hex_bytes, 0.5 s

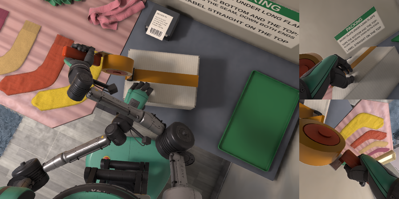R -214 882 302, 12 18 98, -49 87 -10, 0, tips 37 72 97, 15 36 86, 5 30 76, -8 26 74, -19 27 80. L -15 1044 149, 27 86 42, -38 50 -78, 11, tips 15 -34 124, 21 -60 125, 4 -60 125, -13 -61 122, -27 -63 109. Base. Camera 1199, -1 99 12, 100 1 0

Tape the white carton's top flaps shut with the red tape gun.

64399381381C827732FFF80E7F98027FB8037F1800800800800800800800800800800800800800800800AD7800800800800800800800800800800800800800800800800800800
